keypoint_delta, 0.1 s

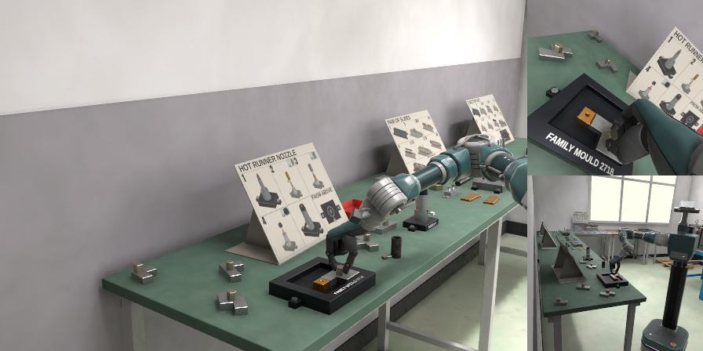R 183 553 1325, -3 100 -1, -77 -2 64, 6, tips 15 32 124, 16 60 125, 6 45 63, -10 43 56, -22 42 51. Base. Camera 610, 0 23 97, 100 1 0

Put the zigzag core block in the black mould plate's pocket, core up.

R500500499504500498497499504t500499500i500501500m500499501r500500500l500500500 B500500500
